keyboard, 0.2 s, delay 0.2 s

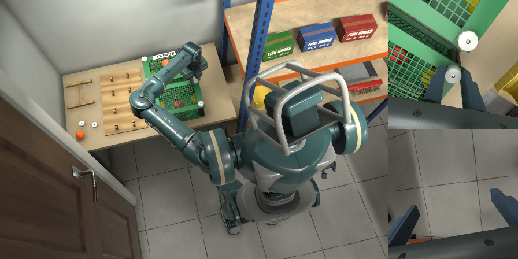R 588 1770 479, 31 92 -23, -93 24 -29, 110. L -66 1288 784, 1 100 0, 84 -1 54, 24. Base. Camera 2205, -5 92 39, 100 5 0

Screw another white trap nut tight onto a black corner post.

L> e21 z10
